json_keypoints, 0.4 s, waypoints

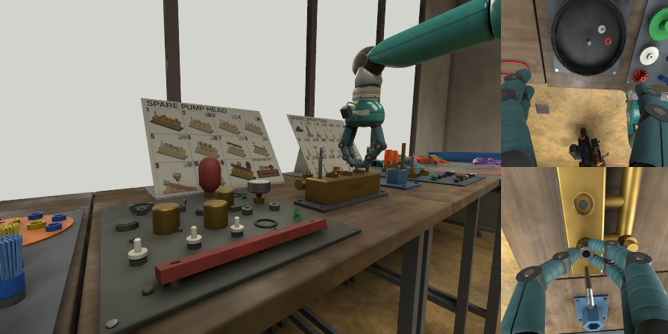R 453 -588 85, 4 0 -100, 100 0 4, 10, tips 0 -15 145, 12 13 146, -12 13 147. L 401 484 192, 0 0 -100, 0 -100 0, 126, tips 0 75 145, 12 -74 147, -12 -74 147. Base. Head -34 6. Camera 162 -52 126, 82 -56 -10, -57 -82 0
{"right": {"points": [448.4, -587.1, 205.2, 438.1, -587.6, 84.7, 468.5, -587.6, 85.9], "thumb": [0.0, -14.6, 145.3], "index": [11.5, 12.7, 146.1], "middle": [-11.5, 13.3, 146.7]}, "left": {"points": [400.7, 484.0, 311.8, 400.6, 411.1, 191.7, 400.5, 557.2, 191.9], "thumb": [0.0, 75.1, 145.4], "index": [11.5, -74.1, 146.5], "middle": [-11.5, -74.1, 146.5]}, "base": [0.0, 0.0, 0.000], "head": [-0.601, 0.101]}

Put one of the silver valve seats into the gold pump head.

{"right": {"points": [448.9, -586.2, 201.8, 443.8, -586.8, 81.4, 463.7, -586.8, 82.3], "thumb": [0.0, -9.3, 142.9], "index": [11.5, 9.5, 144.8], "middle": [-11.5, 9.4, 145.1]}, "left": {"points": [400.8, 483.9, 312.0, 400.8, 410.9, 192.0, 400.7, 557.0, 192.0]}, "base": [0.0, 0.3, 0.000]}
